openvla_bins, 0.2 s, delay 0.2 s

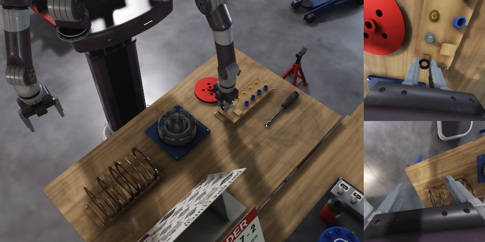R -450 -5 1239, 2 57 82, 83 -47 30, 94. L 177 -65 1574, 2 56 83, 70 58 -41, 25. Base. Camera 2173, -2 -57 -82

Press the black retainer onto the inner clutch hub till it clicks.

127 128 128 128 128 128 255 93 134 108 128 128 128 0 128 128 128
